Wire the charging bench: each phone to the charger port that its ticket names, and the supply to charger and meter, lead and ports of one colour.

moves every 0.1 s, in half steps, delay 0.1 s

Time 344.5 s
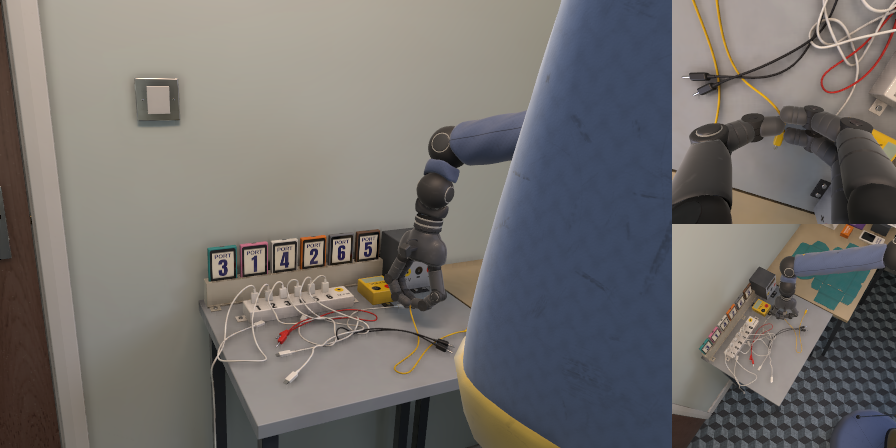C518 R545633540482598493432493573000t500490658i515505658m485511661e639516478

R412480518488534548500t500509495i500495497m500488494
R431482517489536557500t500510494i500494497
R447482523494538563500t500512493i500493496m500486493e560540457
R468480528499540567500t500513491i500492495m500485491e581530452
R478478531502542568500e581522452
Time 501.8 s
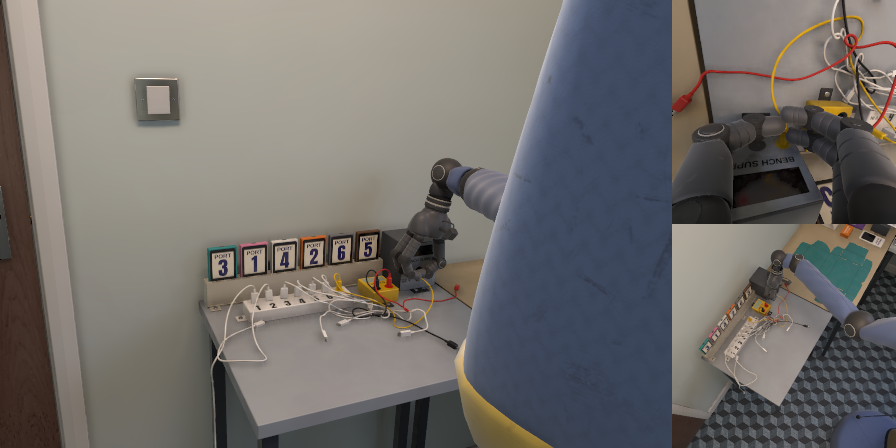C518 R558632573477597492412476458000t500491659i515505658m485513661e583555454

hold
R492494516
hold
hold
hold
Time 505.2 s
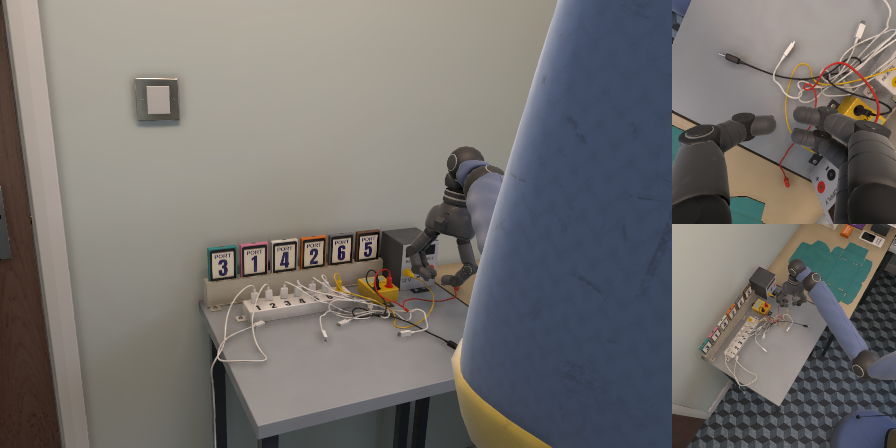C518 R566620538489599495438497578018t500479659i515520660m485520660e576581413

R515498431506588471500
R515498431512586472500
R515500431515588477500
R513500432517592486500
R515500435513598498500
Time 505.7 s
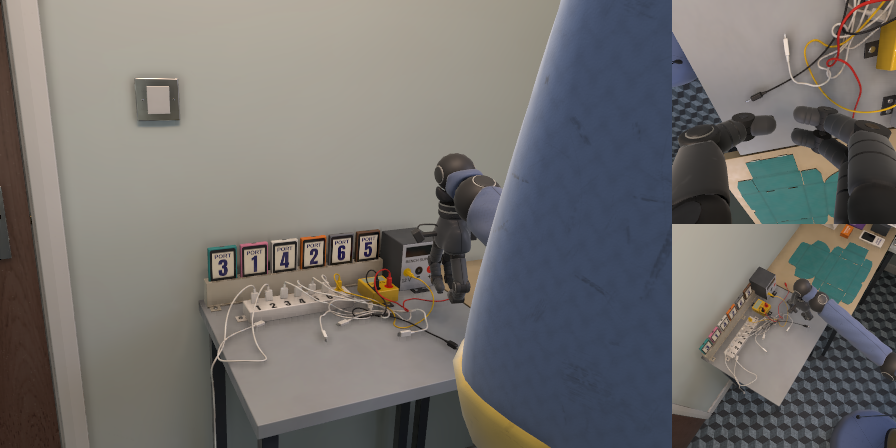C518 R569620522511599506504494600018t500479659i515520660m485520660e609589399

R516504440509600509500
R513514449502596516500
R509526461495584521500
R506536474493562517500
R504538485495538511500
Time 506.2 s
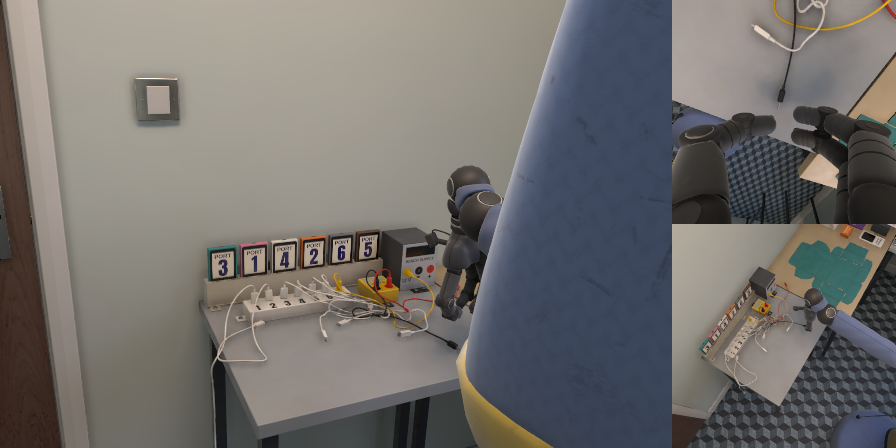C518 R572625510503600502577497564018t500479659i515520660m485520660e611591389

R503532493498520504500
R500522497500510500500
R500510497
hold
hold
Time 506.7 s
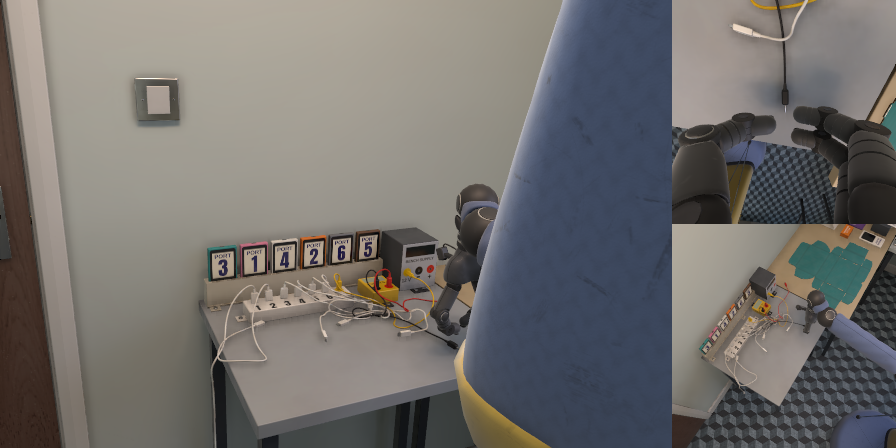C518 R573632509500600500585500552018t500479659i515520660m485520660e609592387

hold
hold
R493502510500496500500
R483510522500492500500
R478520531500490500500
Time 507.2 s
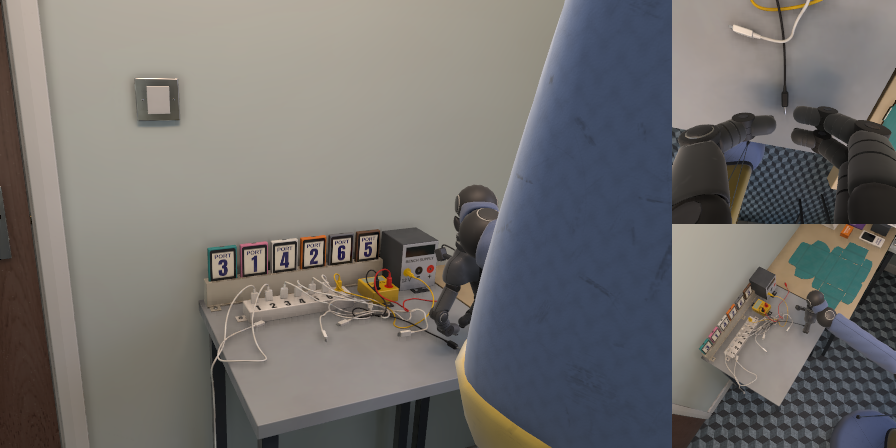C518 R571633511500600499584500555018t500479659i515520660m485520660e607591389

R476528535500490500500
R481530526502492499500
R488528514503494500500
R497522502
R499516498
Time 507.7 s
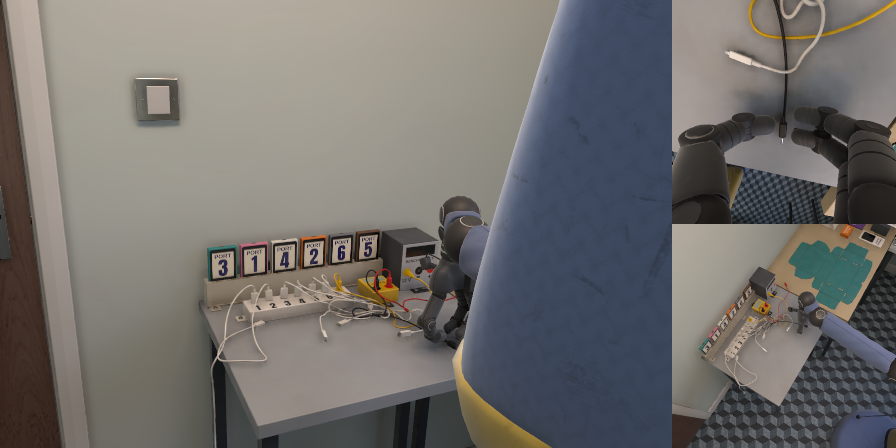C518 R567641517500600500580500560018t500479659i515520660m485520660e601591392

R500510497
R500504497
R502500499
hold
hold
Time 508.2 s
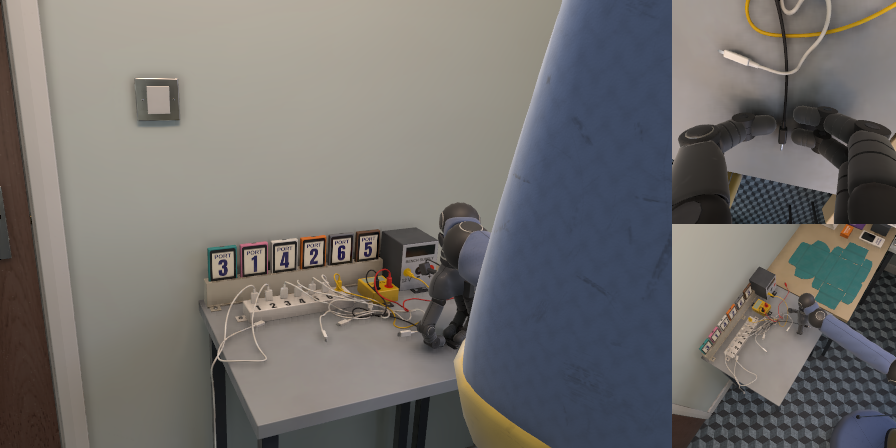C518 R567643517500600500580500560018t500479659i515520660m485520660e601591392

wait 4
R500498497
hold
hold
hold
R500498497
R500502497
R499506498
R499508498
Rt500504500i500496500m500495500
Ri500496501m500496501
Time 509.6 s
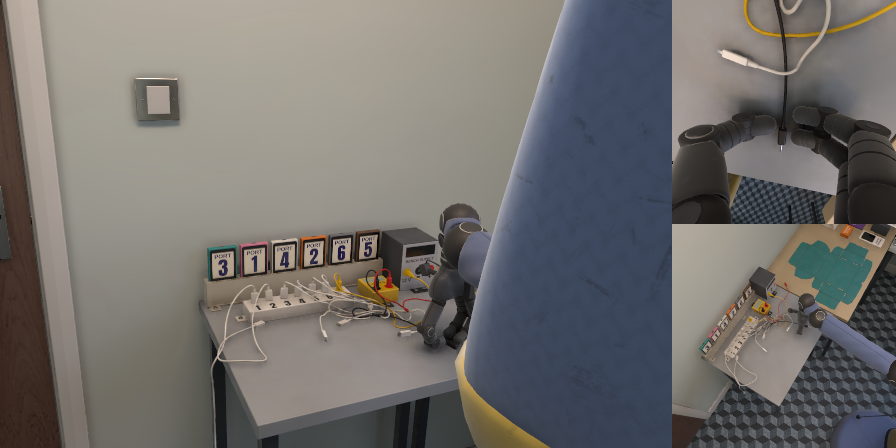C518 R567643517500600500580500560017t500480658i515519659m485519659e601591392

Rm500496501
Rt500503501i500496501m500496501
Rt500503501i500496501
hold
Rt500501499i500499500m500498500
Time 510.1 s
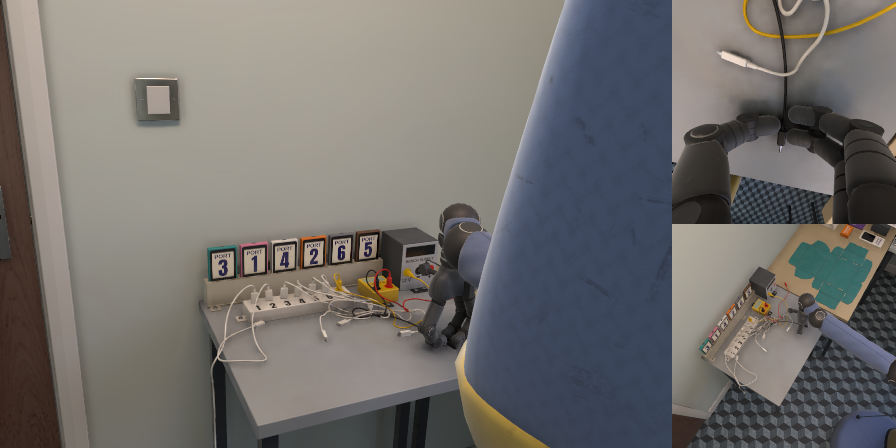C518 R567643517500600500580500560006t500485658i515513659m485514659e600591392

R501506494t500506496i500495497m500494497
Rt500511493i500492495m500490495
Rt500512493i500491495m500490495
Rt500511494i500493497m500490496
R501506494i500495498
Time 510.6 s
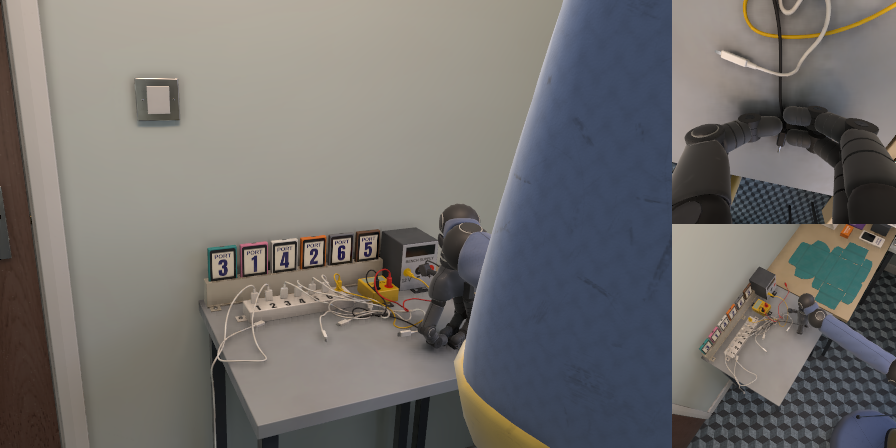C518 R567644517500600500580500560001t500486657i515507657m485513658e601591392

R503506493t500512494i500495498m500488496
Rt500513493i500494497m500487495
hold
Ri500494497
hold
hold
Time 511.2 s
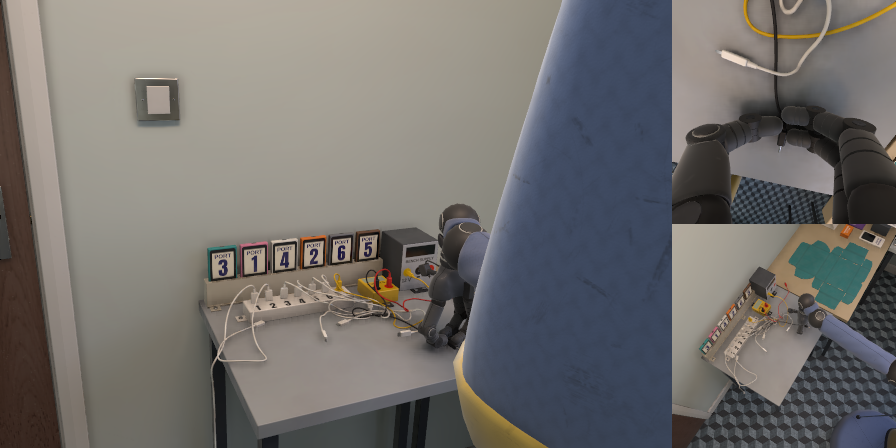C518 R567644517500600500580500560000t500487657i515506657m485514659e601591392

R503504493
R504498492
R512490489
R520478486t500512493i500494497m500487494
R535472480t500510495i500495498m500487495
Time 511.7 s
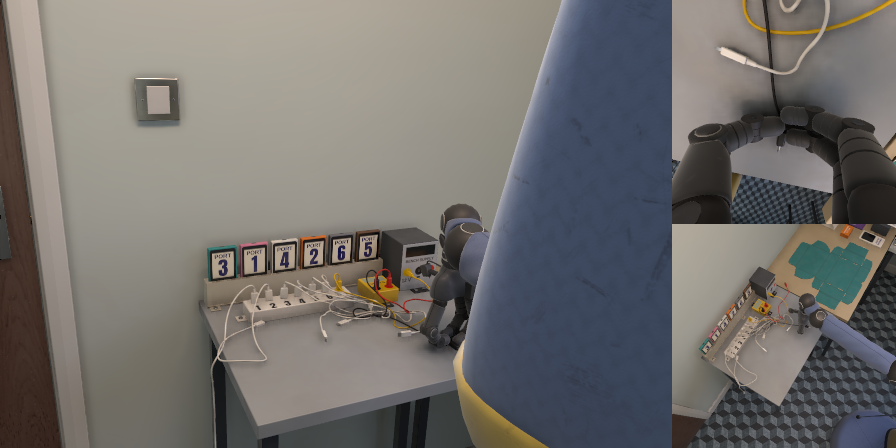C518 R570642516500600500580500560000t500490656i515505657m485512659e602591390

R549472472t500507497i500498500m500490497
R562480466500496500500t500504498i500500501m500492497
R566488468498490501500t500505498i500499500m500492497
R555494481498474501500
R538496498498456501500
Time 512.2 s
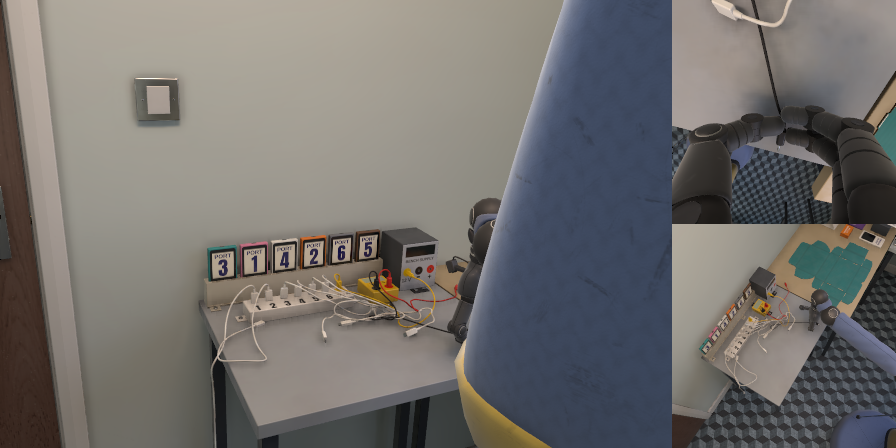C518 R583638509499600500577501564000t500489658i515506658m485512661e607593382

R517492520498436504500t500507496i500497499m500490496
R501490536497422507500t500509495i500496498m500489495
R491490546500414507500t500510494i500495497m500488494
R486488549501408509500t500512493i500494497m500486493
R486488549503408510500t500513492i500493496m500485492
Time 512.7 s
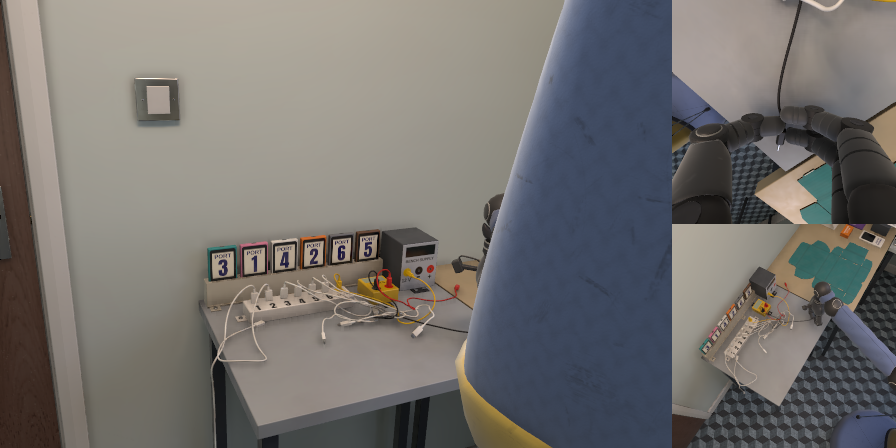C518 R585637517495600497522504597000t500489658i515505658m485512661e594591391

R486488549505408511500t500514491
R486488549505408511500i500492495
R486486549506408513500
R487486551508408514500m500484491
R488488548509408513500
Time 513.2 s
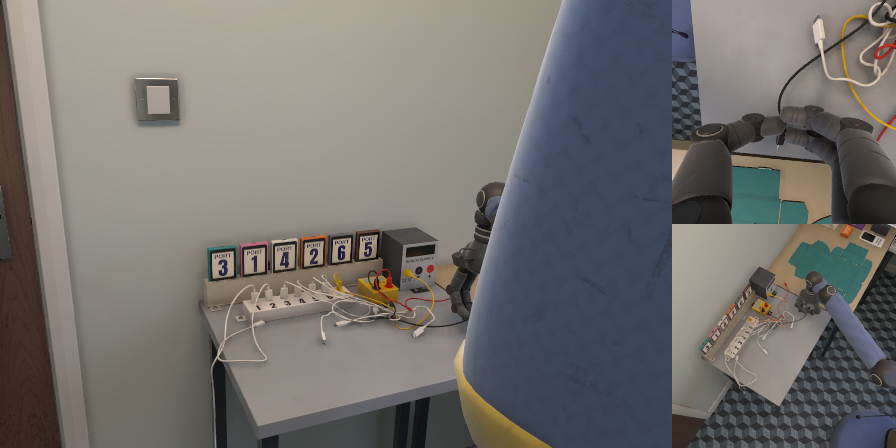C518 R582635530489599493442499581000t500490658i515505658m485512661e581584407

R488488548509410513500
R488488548510410515500
R487486551512410516500
R487488551513410515500
R487488551514412517500
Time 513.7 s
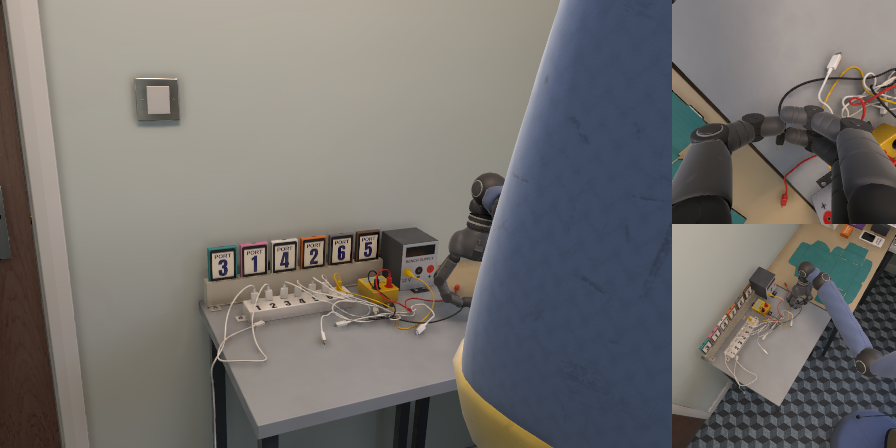C518 R578633544483598490402484512000t500490658i515505658m485512661e575574425

R484490550514418517500
R482492554512434514500
R479496557510450510500
R476500559506470505500
R475502557504486502500
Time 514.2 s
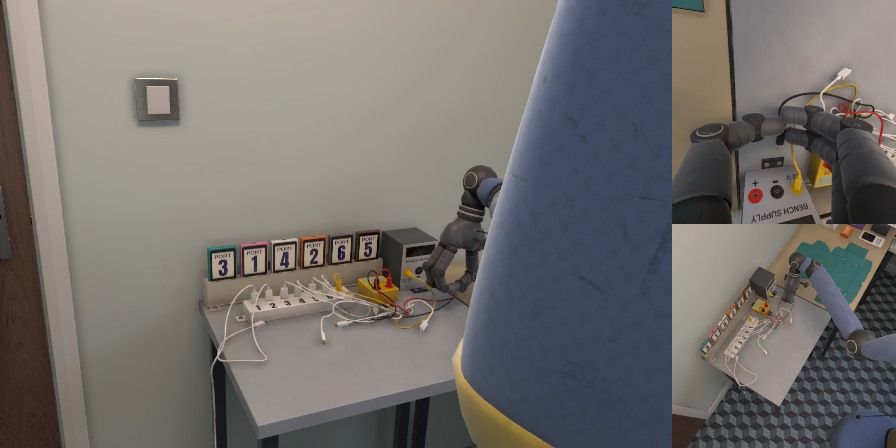C518 R573632559478597487416475452000t500490658i515505658m485512661e580563444

R479502549
R483502539
R490500524
R494496512
Rt500512492i500493496m500486492
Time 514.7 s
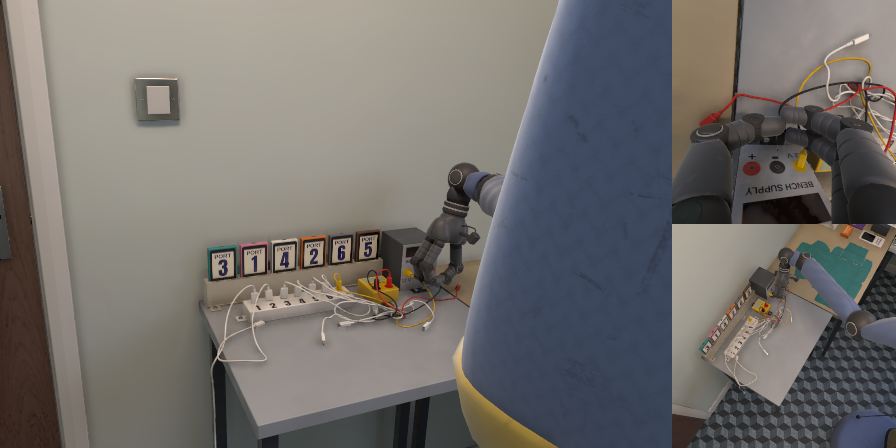C518 R569634571479597487418475449000t500490658i515505658m485512661e587556454

Rt500509495i500496498m500488494
R500496497t500506497i500499500m500491496
hold
hold
Ri500498499
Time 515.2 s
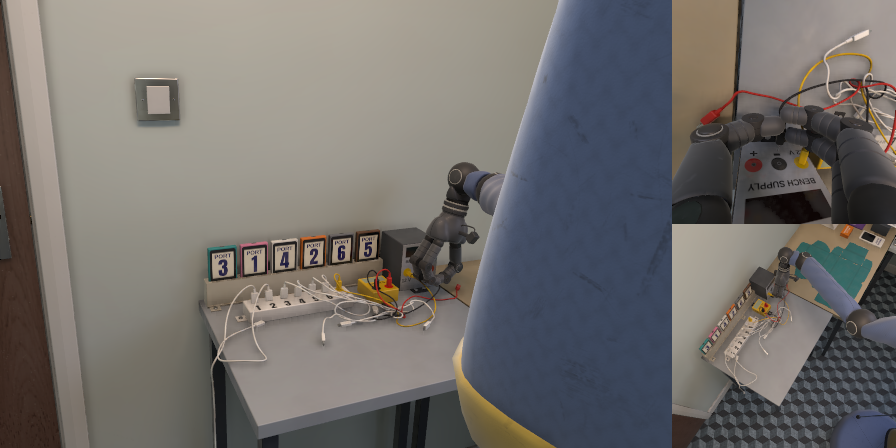C518 R569634571478597488418475449000t500489658i515505659m485512662e587556453

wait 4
R498494497
hold
hold
hold
R496492498504496502500
R494490499507494503500
R493490500507492503500
